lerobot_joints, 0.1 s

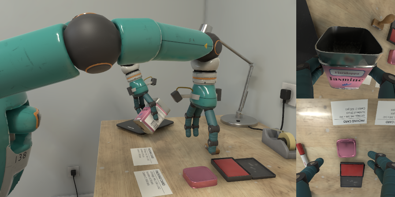R joints 123 42 -98 56 115 -87 -58, 627 -140 998, -1 -1 -100, -7 100 -1, 100, tips 0 -59 145, 12 58 147, -12 58 147. L joints 142 67 -123 111 -79 44 -5, 541 153 978, 34 -17 -92, 28 -92 27, 66, tips 0 44 145, 12 -40 146, -12 -40 146. Torso joints 433. Camera 397 -701 1234, 15 97 -21, 99 -16 0
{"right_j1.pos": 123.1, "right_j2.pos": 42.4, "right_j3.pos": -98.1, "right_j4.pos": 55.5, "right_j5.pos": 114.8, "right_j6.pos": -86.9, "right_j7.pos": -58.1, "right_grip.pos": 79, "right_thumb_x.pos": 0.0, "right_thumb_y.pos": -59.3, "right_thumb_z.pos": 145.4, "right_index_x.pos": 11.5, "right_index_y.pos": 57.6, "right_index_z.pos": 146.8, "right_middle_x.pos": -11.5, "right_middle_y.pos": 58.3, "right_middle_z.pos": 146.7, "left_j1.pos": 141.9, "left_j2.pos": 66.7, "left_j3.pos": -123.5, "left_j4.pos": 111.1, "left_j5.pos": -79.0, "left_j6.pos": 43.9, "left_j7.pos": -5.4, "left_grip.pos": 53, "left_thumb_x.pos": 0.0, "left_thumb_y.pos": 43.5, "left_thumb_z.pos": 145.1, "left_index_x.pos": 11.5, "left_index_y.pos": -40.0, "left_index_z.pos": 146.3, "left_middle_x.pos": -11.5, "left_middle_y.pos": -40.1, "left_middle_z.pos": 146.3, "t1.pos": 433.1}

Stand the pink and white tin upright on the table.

{"right_j1.pos": 123.3, "right_j2.pos": 42.5, "right_j3.pos": -98.1, "right_j4.pos": 55.6, "right_j5.pos": 114.8, "right_j6.pos": -86.9, "right_j7.pos": -58.1, "right_grip.pos": 79, "right_thumb_x.pos": 0.0, "right_thumb_y.pos": -59.5, "right_thumb_z.pos": 145.4, "right_index_x.pos": 11.5, "right_index_y.pos": 57.6, "right_index_z.pos": 146.8, "right_middle_x.pos": -11.5, "right_middle_y.pos": 57.6, "right_middle_z.pos": 146.7, "left_j1.pos": 142.9, "left_j2.pos": 61.8, "left_j3.pos": -124.1, "left_j4.pos": 114.2, "left_j5.pos": -95.6, "left_j6.pos": 44.7, "left_j7.pos": 11.4, "left_grip.pos": 41, "left_thumb_x.pos": 0.0, "left_thumb_y.pos": 1.4, "left_thumb_z.pos": 131.4, "left_index_x.pos": 11.5, "left_index_y.pos": -4.9, "left_index_z.pos": 137.4, "left_middle_x.pos": -11.5, "left_middle_y.pos": -5.1, "left_middle_z.pos": 137.4, "t1.pos": 432.4}
